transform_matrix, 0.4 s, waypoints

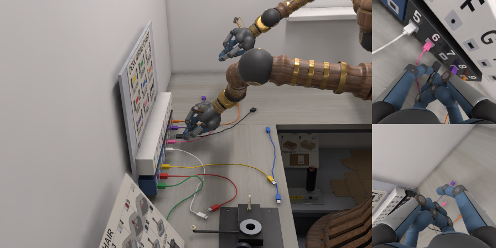R 702 -466 244, 78 5 -63, -63 -4 -78, 0, tips 0 27 137, 22 0 179, 0 -26 94, -23 1 179. L 820 -60 55, 74 6 -67, 67 5 74, 0, tips 0 -26 137, 13 -4 177, 0 26 95, -13 -4 176. Base. Camera 508 1443 962, 17 -85 -49, -98 -17 -6
right matrix: 0.058 -0.626 0.777 0.702 -0.998 -0.035 0.046 -0.466 -0.001 -0.779 -0.627 0.244; gripper: 0.000; thumb: 0.000 0.027 0.137; index: 0.022 0.000 0.179; middle: 0.000 -0.026 0.094; ring: -0.023 0.001 0.179
left matrix: -0.081 0.667 0.741 0.820 0.997 0.054 0.060 -0.060 0.000 0.743 -0.669 0.055; gripper: 0.000; thumb: 0.000 -0.026 0.137; index: 0.013 -0.004 0.177; middle: 0.000 0.026 0.095; ring: -0.013 -0.004 0.176
base: 0.000 0.000 0.000

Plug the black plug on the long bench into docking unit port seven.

right matrix: 0.058 -0.626 0.778 0.702 -0.998 -0.035 0.047 -0.466 -0.002 -0.779 -0.627 0.244; thumb: 0.000 0.035 0.121; index: 0.022 0.000 0.178; middle: 0.000 -0.025 0.110
left matrix: -0.080 0.665 0.743 0.824 0.997 0.056 0.057 -0.060 -0.003 0.745 -0.667 0.052; thumb: 0.000 -0.034 0.122; index: -0.007 -0.004 0.164; middle: 0.000 0.025 0.110; ring: 0.007 -0.003 0.163
